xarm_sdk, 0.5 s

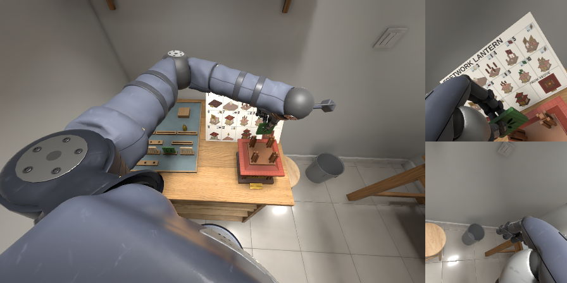R 530 -291 531, 0 0 -100, 100 0 0, 96, tips 15 -12 123, 21 106 124, 4 106 125, -13 107 122, -28 104 102. L 539 93 316, 0 1 -100, -80 -61 0, 1, tips 15 -37 124, 24 -54 125, 7 -52 125, -10 -43 56, -22 -42 51. Base. Head 35 56. Camera 109 40 767, 46 32 -83, 58 -82 0
right.set_servo_cartesian([529.7, -290.7, 530.6, -180.0, 0.0, 90.0])
right.set_gripper_position(850)
right.move_thumb(14.9, -12.1, 123.1)
right.move_index(21.1, 105.7, 124.2)
right.move_middle(4.0, 106.3, 125.3)
right.move_ring(-12.5, 106.7, 121.6)
right.move_little(-28.1, 104.4, 102.2)
left.set_servo_cartesian([538.9, 93.2, 316.2, -179.9, 0.4, -52.7])
left.set_gripper_position(11)
left.move_thumb(14.6, -36.8, 124.3)
left.move_index(23.6, -53.5, 125.0)
left.move_middle(6.9, -52.5, 125.0)
left.move_ring(-10.2, -43.1, 55.9)
left.move_little(-21.9, -41.9, 50.5)
base.move(0.0, 0.0, 0.0)
head.move(35.1, 56.0)

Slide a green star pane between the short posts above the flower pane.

right.set_servo_cartesian([529.5, -289.6, 531.1, -180.0, 0.0, 90.0])
right.move_thumb(14.9, -12.0, 123.1)
left.set_servo_cartesian([545.1, 84.5, 295.3, -179.9, 0.0, -52.8])
left.set_gripper_position(4)
left.move_thumb(15.1, -50.8, 119.4)
left.move_index(22.5, -48.2, 123.1)
left.move_middle(5.3, -44.8, 121.1)
left.move_ring(-10.5, -42.5, 55.7)
left.move_little(-21.2, -41.1, 51.0)
head.move(35.0, 56.0)
